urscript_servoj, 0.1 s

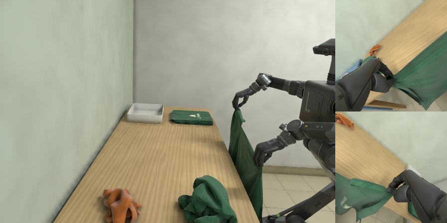R joints 93 63 -81 136 54 -84 74, 417 -207 257, 14 0 -99, 99 0 14, 0, tips 10 57 117, 20 50 123, 3 63 128, -13 51 122, -28 53 109. L joints 103 74 -122 134 31 -58 82, 411 278 131, 14 0 -99, -99 0 -14, 0, tips 15 -45 122, 16 -61 125, 4 -60 126, -13 -53 121, -27 -55 109. Torso joints 313. Base. Camera 817 1340 678, 3 -96 -29, -100 -5 5
servoj([1.6173, 1.0972, -1.4151, 2.3807, 0.9507, -1.4581, 1.2934]) # right
rq_move(255) # right
set_thumb([0.010, 0.057, 0.117]) # right
set_index([0.020, 0.050, 0.123]) # right
set_middle([0.003, 0.063, 0.128]) # right
set_ring([-0.013, 0.051, 0.122]) # right
set_little([-0.028, 0.053, 0.109]) # right
servoj([1.8058, 1.2942, -2.1363, 2.3374, 0.5341, -1.0046, 1.4249]) # left
rq_move(254) # left
set_thumb([0.015, -0.045, 0.122]) # left
set_index([0.016, -0.061, 0.125]) # left
set_middle([0.004, -0.060, 0.126]) # left
set_ring([-0.013, -0.053, 0.121]) # left
set_little([-0.027, -0.055, 0.109]) # left
set_torso([0.313])
set_base([0.000, 0.000, 0.0000])

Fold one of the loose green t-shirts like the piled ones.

servoj([1.6181, 1.0972, -1.4148, 2.3806, 0.9510, -1.4594, 1.2925]) # right
set_thumb([0.020, 0.074, 0.106]) # right
set_index([0.020, 0.037, 0.117]) # right
set_middle([0.005, 0.045, 0.120]) # right
servoj([1.8059, 1.2943, -2.1366, 2.3374, 0.5336, -1.0055, 1.4250]) # left
rq_move(255) # left
set_thumb([0.020, -0.075, 0.105]) # left
set_index([0.020, -0.039, 0.116]) # left
set_middle([0.005, -0.048, 0.121]) # left
